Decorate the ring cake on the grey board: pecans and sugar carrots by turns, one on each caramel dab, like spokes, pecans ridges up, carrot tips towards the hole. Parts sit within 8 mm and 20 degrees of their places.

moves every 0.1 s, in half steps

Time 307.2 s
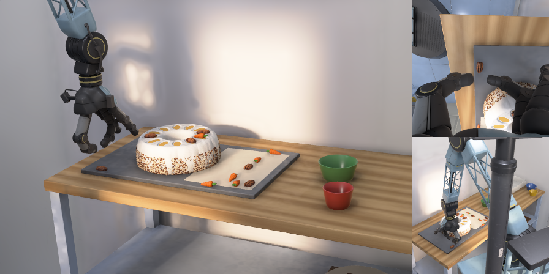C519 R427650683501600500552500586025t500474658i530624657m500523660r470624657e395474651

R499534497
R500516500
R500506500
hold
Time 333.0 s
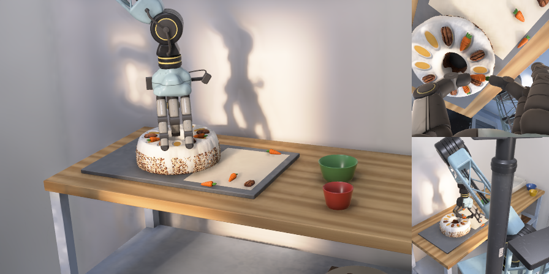C519 R480638673500600500507500400035t500469658i530611667m500527659r470612667e396489667

R502536496
R501530498m500498500r500499501
R500520500t500501500m500499500r500499500
R500510500t500499500m500501500r500500499
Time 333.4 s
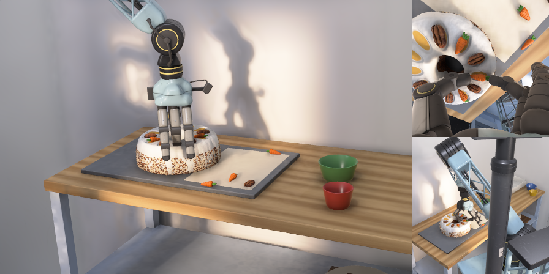C519 R480643673500600500507500400035t500469658i530611667m500527660r470610668e399492669

R500504500r500501499
Rt500498500m500501500
Rm500502500r500501500
Rt500496500i500505496m500504500r500505497
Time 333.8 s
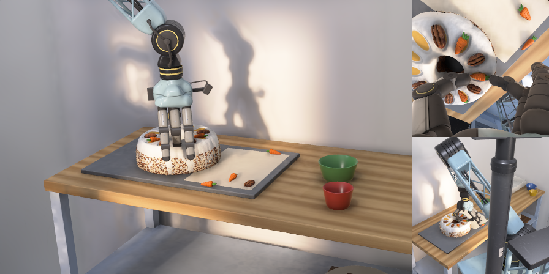C519 R480644673500600500507500400038t500467658i530612667m500529660r470612666e399493669

Rt500497500i500509493m500504500r500508494
Ri500510492r500509493
Ri500508494r500508494
R500494500i500505496r500505496
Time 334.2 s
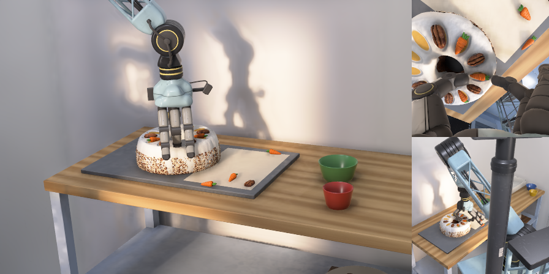C519 R480644673500600500507500400044t500465658i530622659m500532660r470623658e399493669

R501488498500498500500i500503497m500499500r500503497
R509480493500492500500t500503500m500495500
R520480485500486500500t500507500
R535486474500478500500m500495501
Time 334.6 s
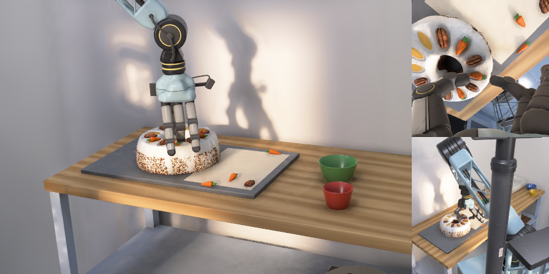C519 R483640671500600500514500401037t500468658i530624657m500528660r470620661e399491667

R546498465500470500500t500505500i500501500m500496501
R554506460500464500500t500504500m500497500
R558512457500462500500t500500499i500498503m500497498r500504497
R558516457500462500500t500499500i500499501m500499500r500505495e556520472
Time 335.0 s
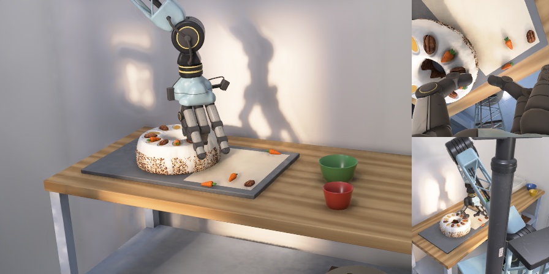C519 R494641662500600500539500408029t500472658i530624658m500525659r470621661e409492660

R559518456500462500500
R558520457500460500500t500501499i500498501m500498499r500501499
R559522456500462500500t500502500i500500499m500499500r500502498
R558524457501462498500i500501499m500501500r500501499
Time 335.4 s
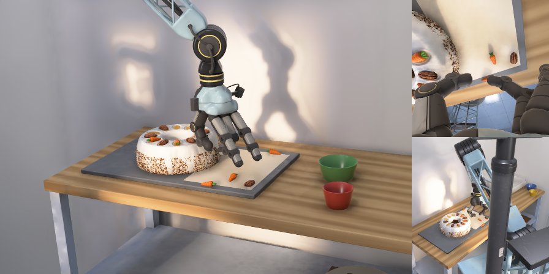C519 R507646653499600499564500423028t500472658i530623658m500524659r470624657e421497654

R558526457501462498500m500501501
R556526457503462499500
R558526457500462500500
R554524460500464500500
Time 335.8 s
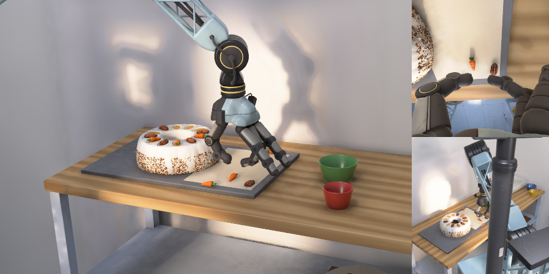C519 R517651645500600500581500441029t500473658i530625657m500525660r470624657e433503645

R547522468501468498500
R533514473501478498500
R521508483501486498500
hold
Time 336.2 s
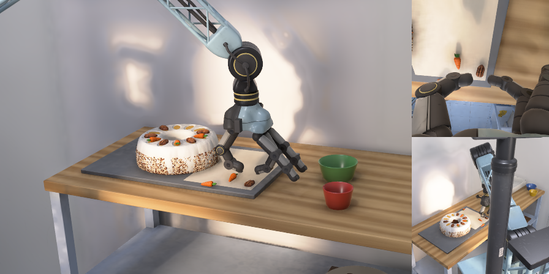C519 R525654640500600500590500457029t500473658i530625657m500525660r470625657e440507639

R503500499
hold
hold
R498516499500498500500
R497530501
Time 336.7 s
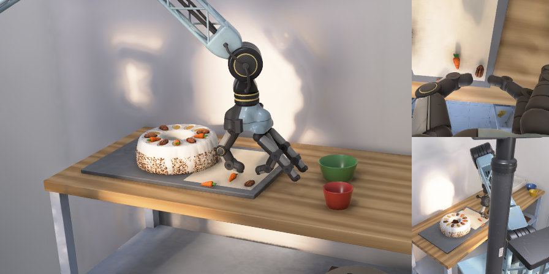C519 R525655640500600500591500458029t500473658i530625657m500525660r470625657e440508639

R497536501
R500530500t500502500m500498500
R498522499t500505500m500495500
R498516499m500495500
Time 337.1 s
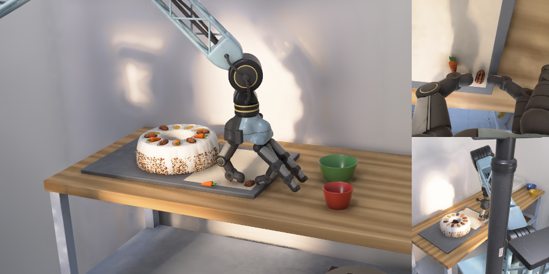C519 R525662640500600500591500458025t500474658i530625657m500523660r470625657e442512639

Rt500504500m500495500
Rt500503500m500495500
R501504498t500503500m500495500
Rt500503500m500495500
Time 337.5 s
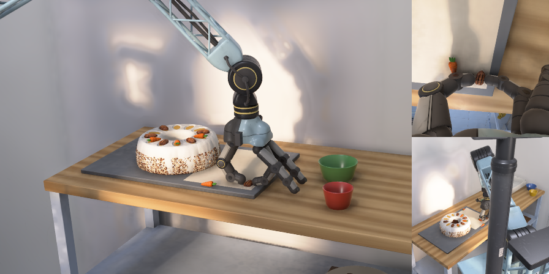C519 R525662640500600500591500458016t500478658i530625657m500517660r470625657e443512639

Rt500504500m500495500
Rt500504500m500495500
Rt500501499i500498501m500498499r500499501
Ri500494505m500498498r500496504
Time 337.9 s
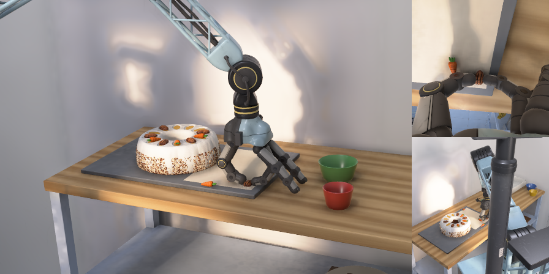C519 R525662640500600500591500458013t500479659i530624657m500515661r470624657e443512639

R500504500i500493506r500494505
R500498500t500502499i500494505m500497499r500493506
R500488500i500493505r500492506
R498470504i500493505r500493505e486482507
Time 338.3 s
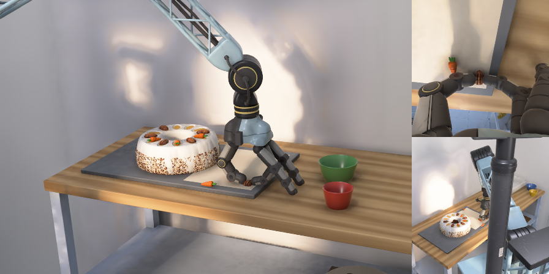C519 R525662640500600500591500458013t500479658i530616663m500514660r470617663e442512639

R493452512500498500500r500494504e476470509
R482442531e467462516
R473442552
R463452571500498500500
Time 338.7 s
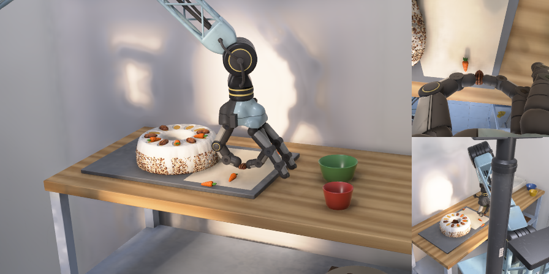C519 R522651646501600500591500459012t500479658i530612667m500514660r470612667e436504642

R454464585
R451468592499496502500
R450470594
R452470595
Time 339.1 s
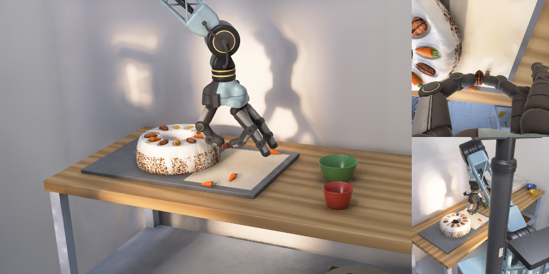C519 R512643664500600500592500461012t500479658i530611667m500514660r470612667e426499651

R451470592500498500500
R451474592500496500500
R450480594
R450484596500496500500e455500544
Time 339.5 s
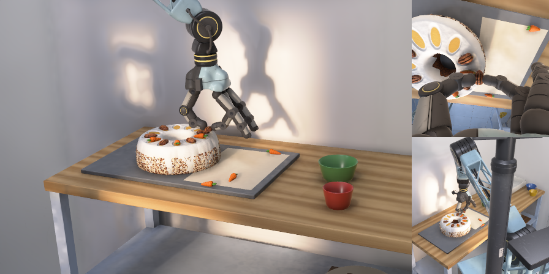C519 R502638684500600500593500462012t500479658i530611667m500514660r470612667e415496659

R450488594e455504544
R454490587
R460494576502498501500
R472496555
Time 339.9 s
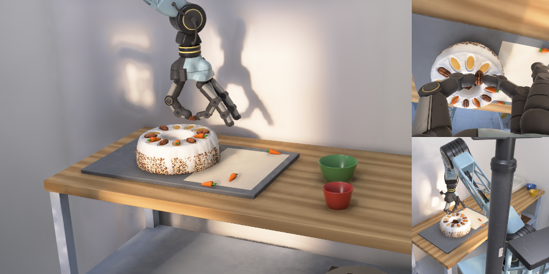C519 R492636702501600500593499464012t500479658i530611667m500514660r470612667e407497667

R481496533499498502500
R491498516
R498500506
hold
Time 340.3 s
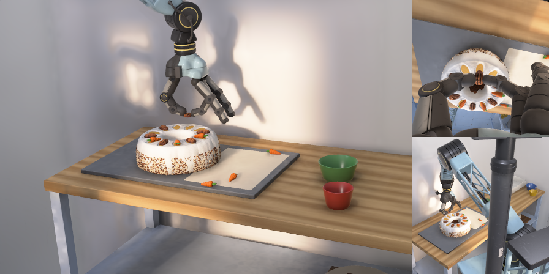C519 R489636707500600499594500465012t500479658i530611667m500514660r470612667e405498669

hold
R500514500503516499500
R502530501501530498500
R502536501500524500500
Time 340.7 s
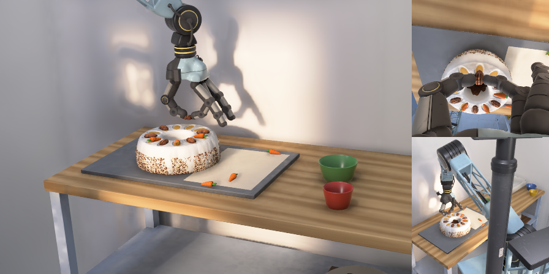C519 R489639707500600500589500455012t500479658i530611667m500514660r470612667e405500670

R501528503500510500500i500499501r500499501
R500518500t500501500i500499500m500499500
R498512499t500499500i500500499m500501500r500501500
Ri500501499r500500499
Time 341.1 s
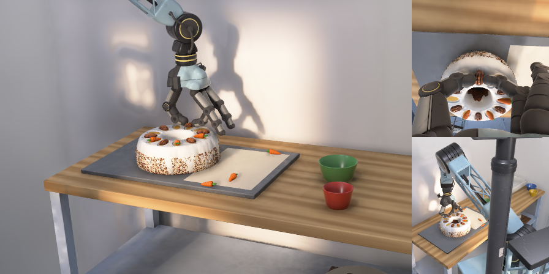C519 R489643708500600500587500451013t500479658i530610668m500515660r470611667e406503672

Rt500498500m500502500
Rt500498500m500503500r500501499
Rt500498500i500506496m500505500r500507495
Rt500499500i500509494r500510493
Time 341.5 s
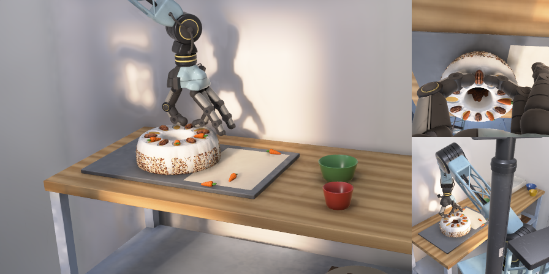C519 R489643707500600500587500451017t500477658i530613666m500517660r470613666e406503672

Rt500501500i500509493
R500498500t500501500i500507494r500507495
R500494500r500505496
R502488496t500499500i500503497m500502500
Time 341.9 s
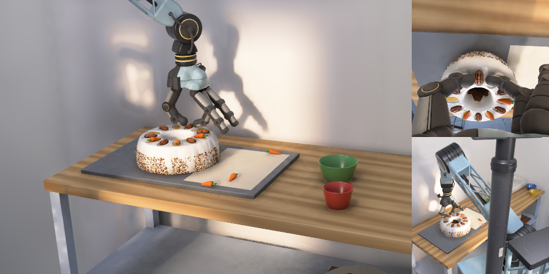C519 R489643707500600500587500451020t500477658i530623658m500520660r470623658e406502671

R503482484t500495500m500505500
R506478466t500492500i500501499m500508500
R509482439t500489501m500510500
R513490416t500489500m500510500
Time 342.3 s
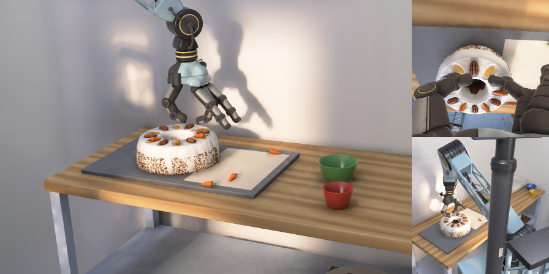C519 R491639701500600500587500451033t500471658i530624657m500527660r470624657e406498668

R514500402499498502500
R517504396e524476460
R517506392500498500500e524478460
R515506391500498500500e526478455
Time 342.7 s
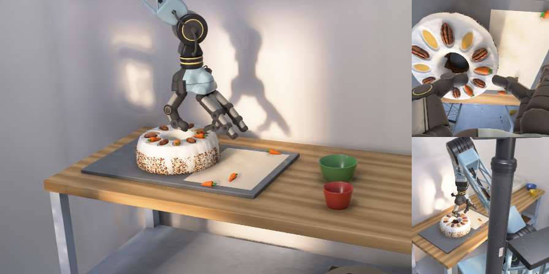C519 R494640679500600500588500452047t500463657i530624657m500534660r470624657e411492659

R517508392500498500500
R516512393
R516520398498498499500
R514532403
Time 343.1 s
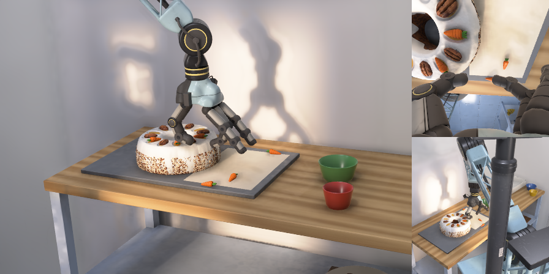C519 R497642657500600500589500454048t500463658i530624657m500534660r470624657e418489649

R511546420500498500500
R507554438
R506544461
R502532479
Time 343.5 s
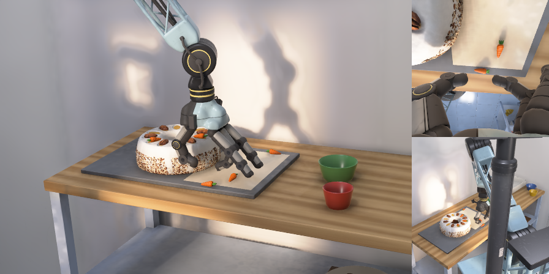C519 R499652643500600500589500455048t500463658i530624657m500534660r470624657e427493642

R501516492
hold
hold
hold
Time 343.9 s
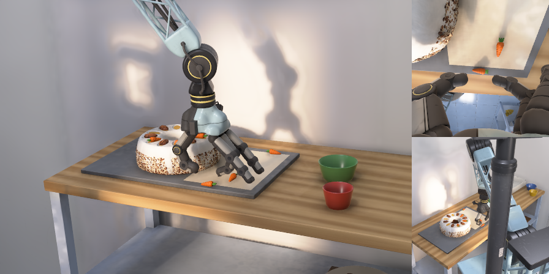C519 R499654642500600500589500455048t500463658i530624657m500534660r470624657e428494642

R500514500
R500530500500502500500
R500536500
R499530502t500502500m500499500
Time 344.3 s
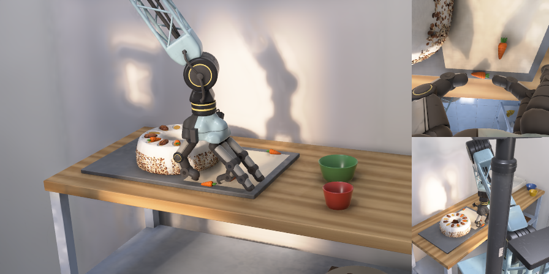C519 R499660642500600500589500454048t500463658i530624657m500534660r470624657e431497643

R497520501500500500500t500505500m500496500
R498516499
Rm500495500
Rt500504500m500495500
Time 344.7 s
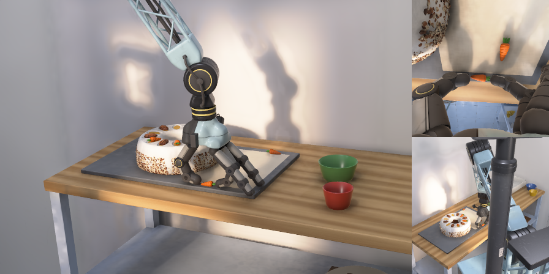C519 R499662642500600500589500454040t500467658i530624657m500530660r470624657e432499643

Rt500506500
Rm500495500
Rt500499500m500500501
Rt500500499i500498502m500497499r500497502
Ri500496504r500493506
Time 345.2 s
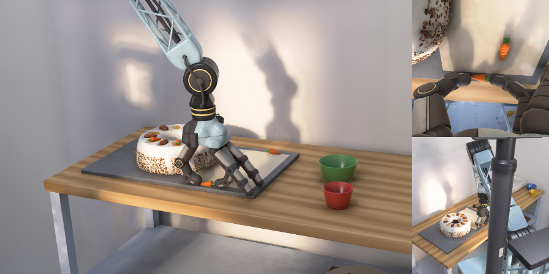C519 R499662642500600500589500454036t500469658i530624657m500528660r470624658e432499643

Rt500501499i500494505m500497499
Ri500493506r500494505
R500496500i500492506r500493505
R499486502i500492506r500494505
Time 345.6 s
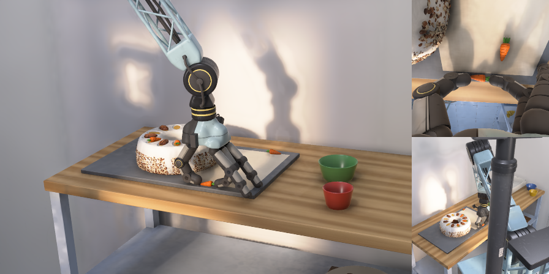C519 R499662642500600500589500454035t500469658i530619661m500528659r470616664e432499643

R499464506500498500500
R499446513500494500500t500502500i500495504r500497502
R498438530500484500500r500501499
R497440547499476502500
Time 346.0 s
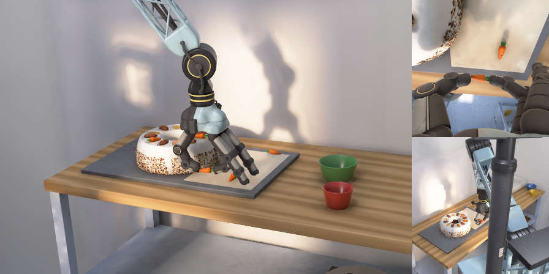C519 R499653645500600500591500458035t500469658i530612667m500527659r470611668e427493643

R498448565499468502500t500502499m500497500r500499500
R497456577500462500500
R496464579500460500500e473492523
R497468582500460500500
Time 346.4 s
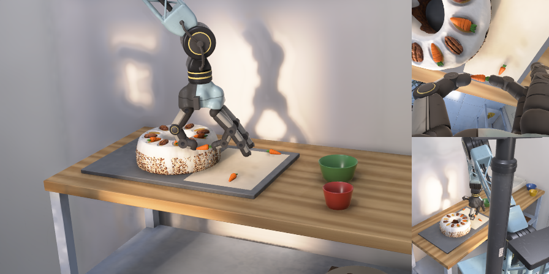C519 R498643660500600500599500483035t500469658i530611668m500527660r470610668e421489646

R495474581500462500500
R495478581500462500500
R497484577500460500500
R496490579500460500500
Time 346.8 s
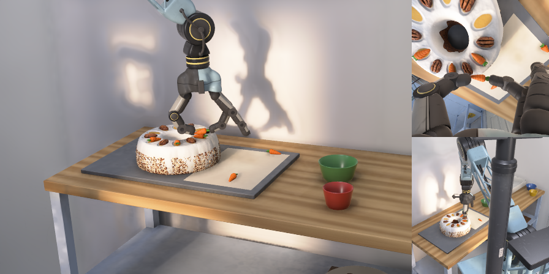C519 R497638677500600500599500512035t500469658i530611668m500527660r470610668e418490650

R496492579500460500500
R496490579502462501500
R496492575502464501500
R495494566502468501500
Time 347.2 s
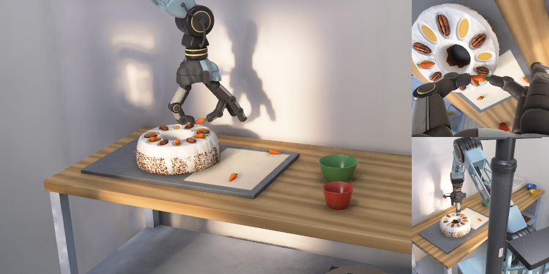C519 R497636693500600500592500539035t500469658i530611668m500527660r470610668e417493654

R496496549500476500500
R498496530501484498500
R499498513
hold
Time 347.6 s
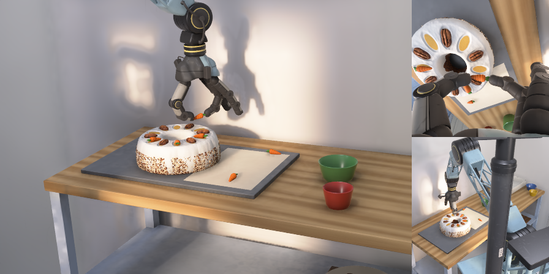C519 R496636701500600500586500551035t500469658i530611668m500527660r470610668e417495656

R500500500
R500500500
R500502500
R501516498500498500500
R498530499500496500500
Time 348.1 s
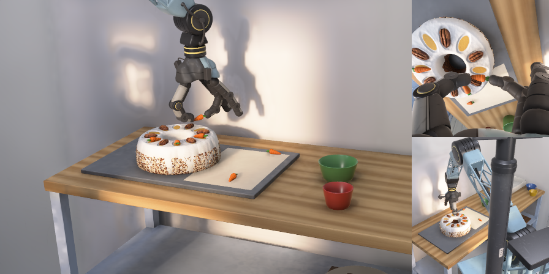C519 R496638701500600500586500552035t500469658i530611668m500527660r470610668e418496656

R500536500
R500530500m500498499
R500518500t500501500m500499500
R498510499t500499500m500501500
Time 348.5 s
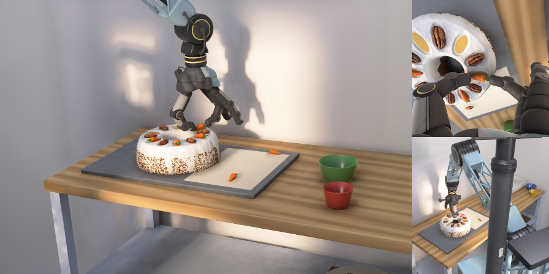C519 R496643701500600500585500552035t500469658i530611668m500527660r470610668e420499657

hold
R500502500t500498500m500501500
Rm500502500
Rt500496500i500505496m500504500r500505497
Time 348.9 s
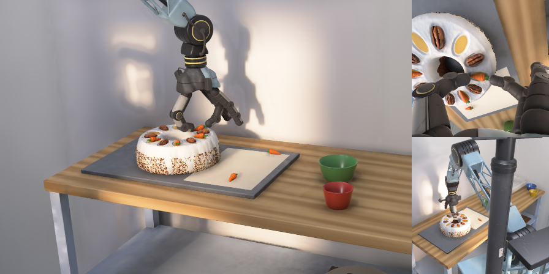C519 R496644701500600500585500552038t500467658i530611668m500529660r470610668e420499657

Rt500497500i500509493m500504500r500510493
Ri500511492r500511492
Ri500509493r500509493
R500496500
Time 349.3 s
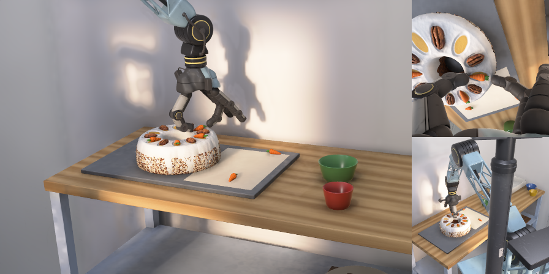C519 R496644701500600500585500552044t500465658i530623659m500532660r470622659e420499657

R501490498t500498500i500503498m500502500r500503497
R504482486500496500500
R510478472500490500500
R520484448500484500500i500501499r500501499
